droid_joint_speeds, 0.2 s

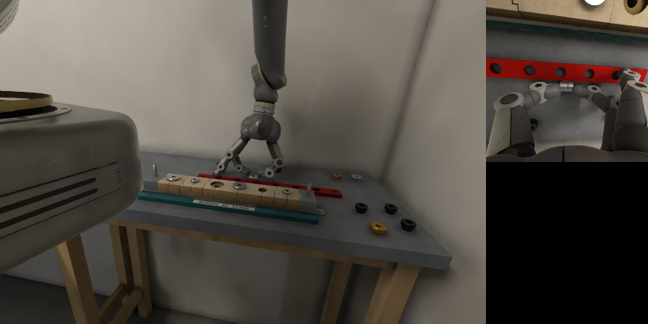R joints 19 45 19 102 -32 53 -114, 560 -33 21, -17 2 -98, -33 94 8, 17, tips 0 -22 158, 30 99 175, 0 18 160, -30 98 175. Torso joints 816. Base. Camera 15 -262 268, 85 41 -33, 45 -89 5

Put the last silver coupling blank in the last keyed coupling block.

[0.01, -0.04, 0.01, 0.01, 0.00, 0.03, -0.02, 0.98, 0.000, 0.000, 0.000, 0.000, -0.006, 0.004, 0.000, 0.000, 0.000, 0.000, -0.005, 0.006, 0.000, 0.000, 0.000, 0.00]
